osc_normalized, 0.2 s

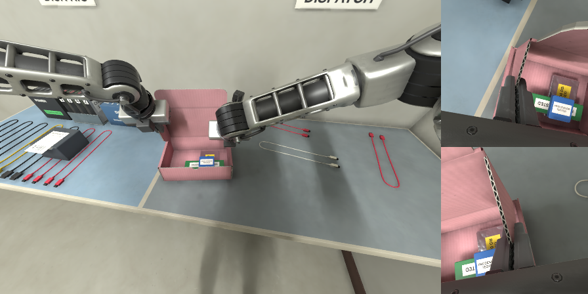R 516 -26 142, 66 0 -75, -1 -100 -1, 2. L 511 190 177, 47 3 -88, 8 -100 0, 2. Base. Head 0 45. Camera 121 -1 483, 71 0 -71, 0 -100 0

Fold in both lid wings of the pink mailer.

[-0.066, -0.003, -0.094, 0.013, -0.303, 0.000, 0.99, -0.103, -0.007, -0.103, 0.007, -0.305, -0.005, 0.99, 0.000, 0.000, 0.000, 0.000, 0.000]
